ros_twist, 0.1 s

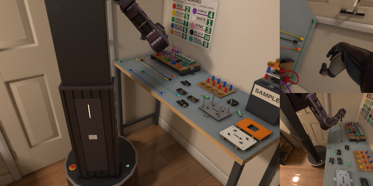R 427 -339 969, 78 -24 -58, 25 97 -6, 12, tips 15 23 91, 14 57 91, 5 36 62, -8 34 55, -18 33 50. Base. Camera -1053 -221 1446, 85 -4 -53, -4 -100 1

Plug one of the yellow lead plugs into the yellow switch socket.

twist: {linear: {x: 0.049, y: 0.113, z: -0.165}, angular: {x: 0.08, y: 0.21, z: 0.94}}
gripper: {position: 0.011}
thumb: {thumb_x: 0.000, thumb_y: 0.000, thumb_z: 0.000}
index: {index_x: 0.000, index_y: 0.000, index_z: 0.000}
middle: {middle_x: 0.000, middle_y: 0.000, middle_z: 0.000}
ring: {ring_x: 0.000, ring_y: 0.000, ring_z: 0.000}
little: {little_x: 0.000, little_y: 0.000, little_z: 0.000}
cmd_vel: {linear: {x: 0.000, y: 0.000}, angular: {z: 0.00}}
